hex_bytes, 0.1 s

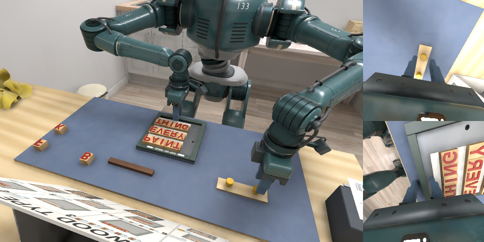R 6 432 587, -1 100 0, -28 0 -96, 32. L 215 405 286, 0 100 0, -28 0 -96, 32. Base. Camera 1248, 3 61 79, 100 -5 0

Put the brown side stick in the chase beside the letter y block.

7FE807802800800800B53800800800800800800B53800800800
